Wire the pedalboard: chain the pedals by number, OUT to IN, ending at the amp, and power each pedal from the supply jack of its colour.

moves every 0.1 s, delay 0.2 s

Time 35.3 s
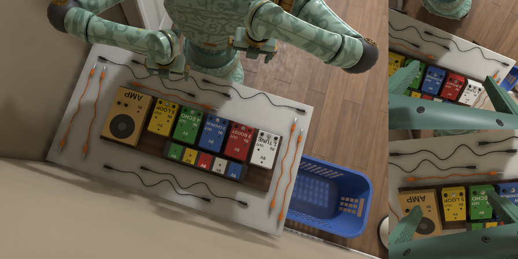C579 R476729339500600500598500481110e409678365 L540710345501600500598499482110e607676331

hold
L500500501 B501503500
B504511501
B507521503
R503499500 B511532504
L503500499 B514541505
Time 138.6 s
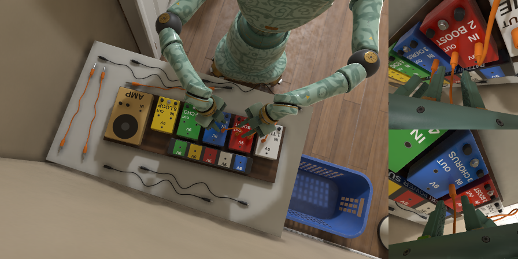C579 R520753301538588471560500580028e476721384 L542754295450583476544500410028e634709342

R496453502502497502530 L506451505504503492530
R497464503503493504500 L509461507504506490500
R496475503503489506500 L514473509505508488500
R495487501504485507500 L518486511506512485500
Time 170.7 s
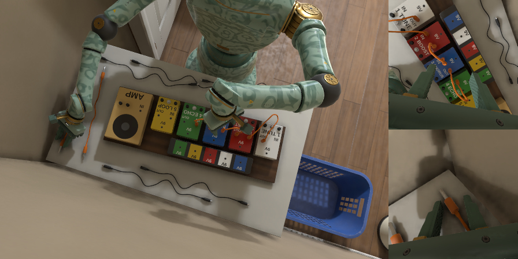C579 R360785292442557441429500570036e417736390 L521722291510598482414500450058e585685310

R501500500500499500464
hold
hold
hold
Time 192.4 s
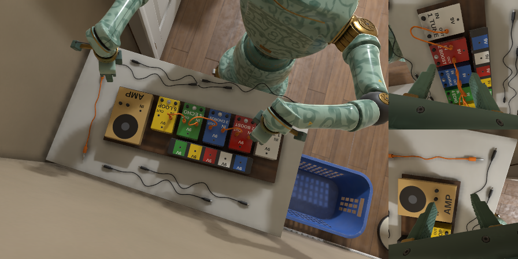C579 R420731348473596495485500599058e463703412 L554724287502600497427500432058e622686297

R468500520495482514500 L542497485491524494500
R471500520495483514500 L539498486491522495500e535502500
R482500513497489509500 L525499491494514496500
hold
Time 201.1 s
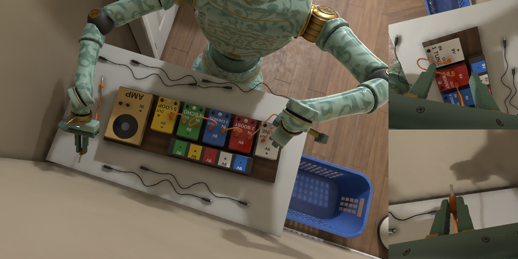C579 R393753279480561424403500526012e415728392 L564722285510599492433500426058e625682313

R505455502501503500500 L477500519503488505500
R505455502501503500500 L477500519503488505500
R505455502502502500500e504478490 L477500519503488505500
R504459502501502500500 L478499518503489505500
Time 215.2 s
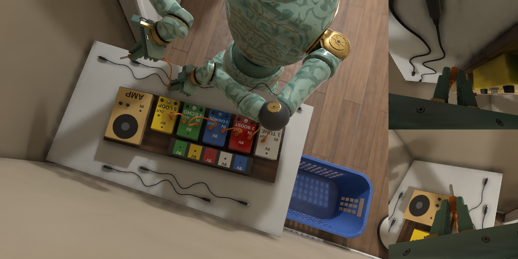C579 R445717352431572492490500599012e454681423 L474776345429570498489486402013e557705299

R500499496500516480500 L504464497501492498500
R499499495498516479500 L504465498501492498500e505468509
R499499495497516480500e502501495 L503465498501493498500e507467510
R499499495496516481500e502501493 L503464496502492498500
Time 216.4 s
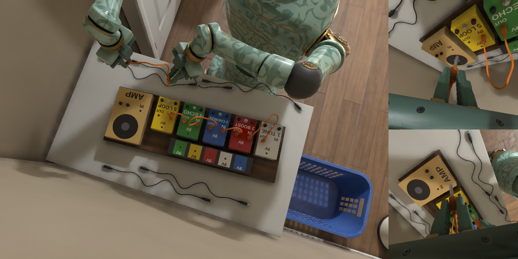C579 R441714345509599491563501578012e454684415 L477728334447579468547496412013e566667315

R495493493488517488500 L504463487504477499500
R497496496492510493500 L503477492503486500500e499495510
hold
R501499499 L501500499500500500500
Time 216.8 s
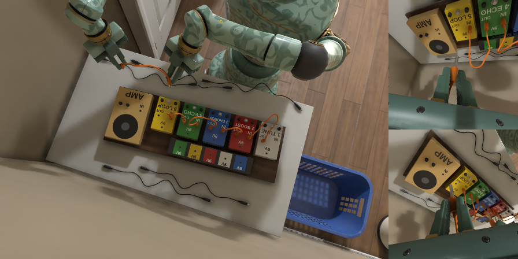C579 R439712342521594472579501561012e451688420 L479714329459581459572500430013e566661322

R501498500500500500500
hold
hold
R501500500
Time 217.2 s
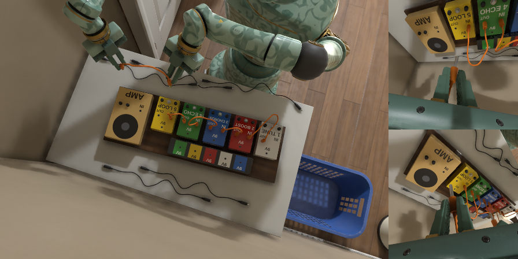C579 R439711342521593471579501561012e451688420 L479714329459582459572500430013e566662322

R503500488497499498500 L492500491
R506501465491497493500e502514473 L477500475
R506508453488495490500e504526464 L469507467
R506518457489496490500e502532468 L471516469501500501500
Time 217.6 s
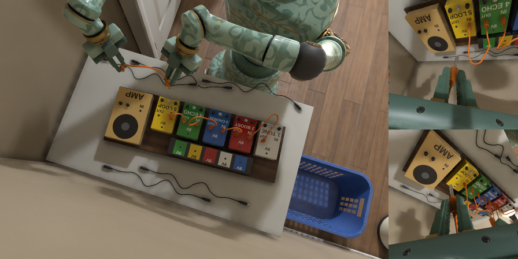C579 R440711335526590466578501563012e451690414 L474714324460582459572500430013e563665321

R506528471492498493500e498533482 L479526480501500502500
R504539483495499497500 L487536489502500502500
R503546491 L493544496502500502500
R503552497 L497550500503500502500
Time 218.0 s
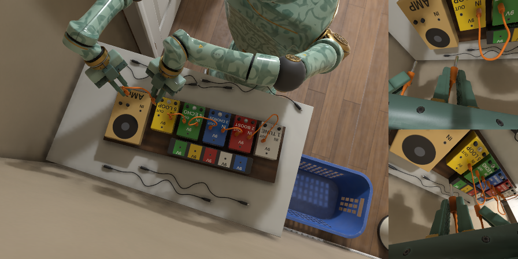C579 R441724321537583457575501566012e451704406 L464725314459582461572503431013e556675317

R503553500 L499550501503500502500
R502550500 L499548501503500502500
R501544500 L500543502
R501540500 L501539502
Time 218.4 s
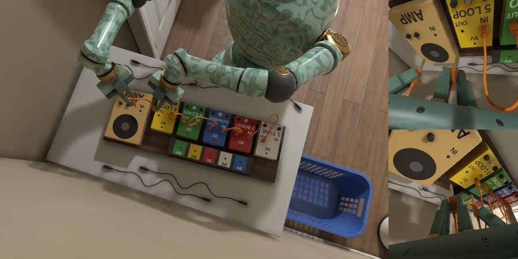C579 R443747320537582457575501566012e448718409 L463748314457583464572507431013e553684312

R501528501 L500527501
R500512501 L500512501
L501502501501500500500
R501499500
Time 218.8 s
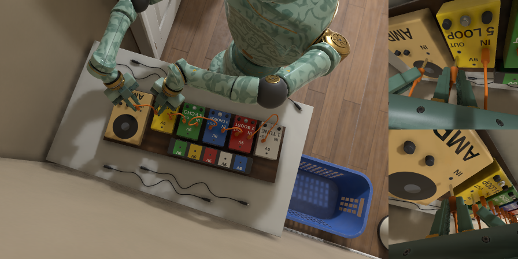C579 R442760320537582457575501566012e448725411 L463760315457583465572508431013e551690311

R501500500
hold
R501501502 L501499500e500496502
R501502502e499498503 L502500500
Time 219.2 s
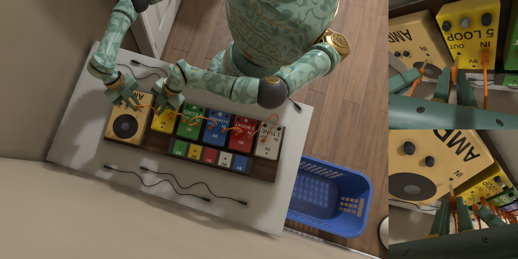C579 R443760320537582457575501566012e448725410 L463760315457583465572508431013e551690311

R501504503 L502501501
R501504502 L502503501
R501505501 L501504501
R500505500 L500505501
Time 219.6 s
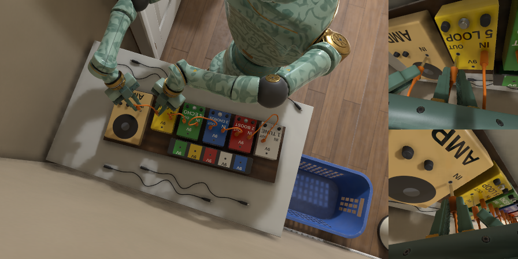C579 R443762321537582457575501566012e447725412 L463761315457583465572508431013e551689312

R500505501 L500505501
R500505501 L501505500
R501505500 L501505500
R501505500 L500504500
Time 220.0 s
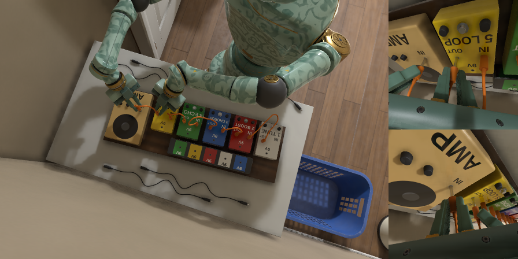C579 R443764321537582457575501566012e447727412 L463763315457583465572508431013e550690312

R501505500 L500505500
R501506500 L500507501
R501508500 L500508501500500500500
R501509500 L500508501
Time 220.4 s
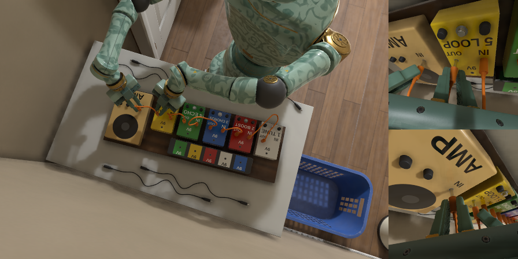C579 R443766321537582456575502566012e447728412 L463765315457583465572508431012e550691312

R501509500 L500507500
R501509500 L500509500
R501511500 L500511500
R501514500 L500513500
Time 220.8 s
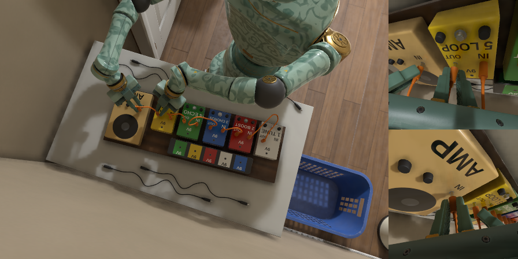C579 R443767321537582456575502566012e448729412 L464766315456582464572508431012e549692312

R501516500 L499515500
R501518500 L499517500
R501519500 L499513500
hold
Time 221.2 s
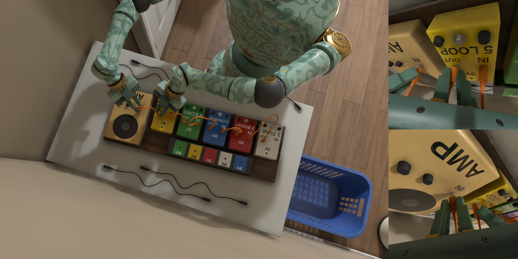C579 R443768321537581455575502566013e448730412 L464769315456582464572508431013e549694312

hold
hold
R501511500502499500500 L500509500
R500513500501500499500
R500514501500500497500 L500511500
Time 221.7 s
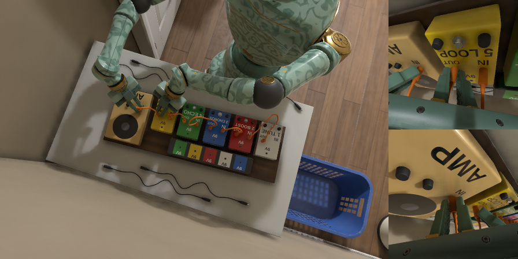C579 R443770321537581455575502566012e448730412 L463769315455582464572508431012e549694312

R499514501500500497500
R499514501501500499500
hold
hold
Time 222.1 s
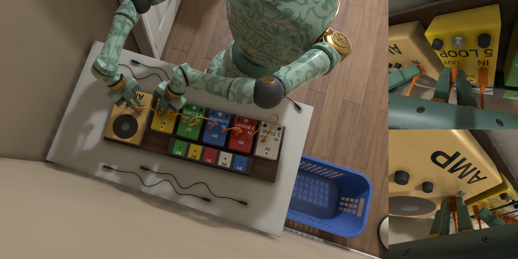C579 R443770321540578452576501565012e448732413 L464769315455581463572508431012e549694312

R500507501 L500506500
R501501501503499501516 L501501501503500498516
R501500501 L501500501
hold
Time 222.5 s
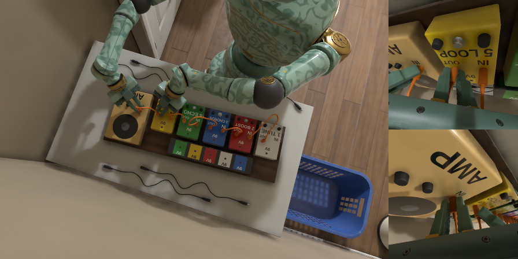C579 R443770321540579453575500566012e448732413 L464770315456582465572508431028e549694311

hold
hold
hold
R501499501500500500500
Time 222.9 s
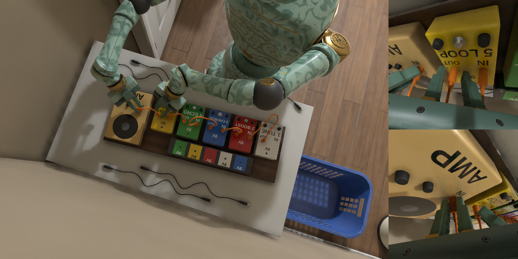C579 R443770321540579454575500566028e448731413 L464769315456583465572509431028e549694311

hold
R500496501 L501496501
R496475505502500501500 L504474504501500499500
R492452508503500503500 L507451507501500498500
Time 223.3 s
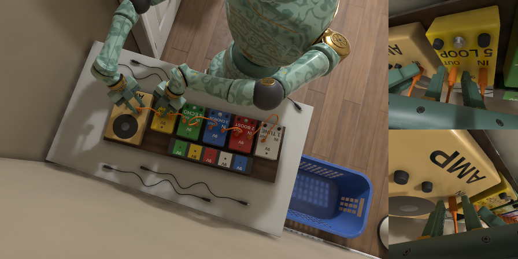C579 R443770321540579454575500566028e448731413 L464769315456583465572509431028e549693311

R494439508504500505500 L508440508502501498500
R497438506505500505500e502458492 L507440506503501497500
R499443504506500505500e505458487 L507444503504502496500
R500448504506499505530e509462486 L509449501504505496530
